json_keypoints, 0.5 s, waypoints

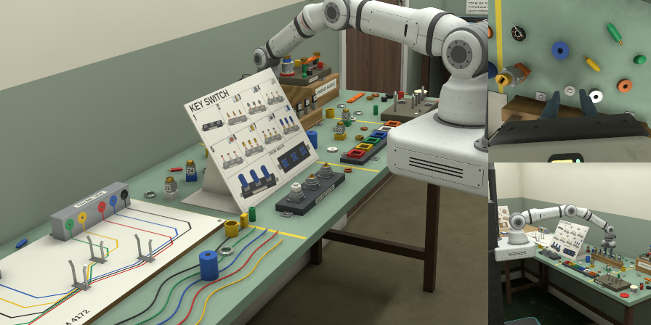R 784 -81 38, -1 0 -100, 53 -85 -1, 38. Base. Camera -633 1400 683, 68 -65 -35, -71 -71 -6
{"arm": {"points": [784.6, -81.3, 158.4, 768.4, -56.7, 38.5, 799.1, -105.4, 38.2]}, "base": [0.0, 0.0, 0.000]}

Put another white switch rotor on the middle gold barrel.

{"arm": {"points": [784.2, -81.3, 133.9, 768.1, -56.7, 14.0, 798.9, -105.4, 13.7]}, "base": [-0.2, 0.0, 0.000]}
